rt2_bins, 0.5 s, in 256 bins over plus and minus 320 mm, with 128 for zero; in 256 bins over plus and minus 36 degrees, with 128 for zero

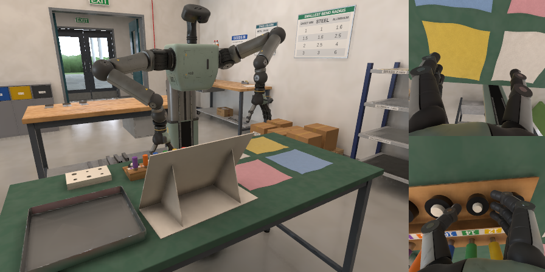R 331 -332 32, 1 3 -100, 0 100 3, 55, tips 0 -39 145, 23 33 147, 0 34 147, -23 33 147. L 427 228 195, 0 0 -100, 0 -100 0, 126, tips 0 76 145, 23 -74 147, 0 -74 147, -23 -74 147. Base. Camera 1500 -772 537, -82 49 -30, 51 86 0

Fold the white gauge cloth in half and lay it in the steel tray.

0 128 128 144 128 128 128 147 128 130 128 128 128 128 128 128 128 128 129 128 128 128 128 128 128 128 0 128 128 128 128 128 128 128 128 128 128 128 128 128 128 128
